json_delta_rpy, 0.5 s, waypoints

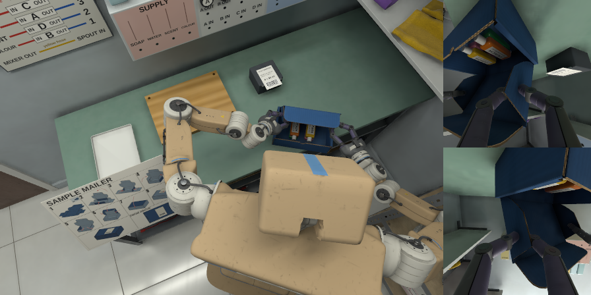R 507 -133 145, 78 61 -13, -62 78 0, 0, tips 0 -4 145, 0 12 147. L 484 76 147, 76 -35 -55, 41 91 0, 0, tips 0 9 145, 0 -8 147. Base. Camera -98 104 1173, 35 15 -93, 30 -95 -4

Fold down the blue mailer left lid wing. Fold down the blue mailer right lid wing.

{"right": {"position": {"x": -11.6, "y": 0.4, "z": -20.9}, "rotation": {"roll": -0.1, "pitch": 0.2, "yaw": 0.8}, "thumb": {"thumb_x": 0.0, "thumb_y": 10.0, "thumb_z": -4.0}, "index": {"index_x": 0.0, "index_y": -18.6, "index_z": -9.1}}, "left": {"position": {"x": -13.1, "y": 0.0, "z": -21.6}, "rotation": {"roll": -4.7, "pitch": -9.8, "yaw": -0.3}, "thumb": {"thumb_x": 0.0, "thumb_y": -11.3, "thumb_z": -4.3}, "index": {"index_x": 0.0, "index_y": 19.0, "index_z": -10.1}}}
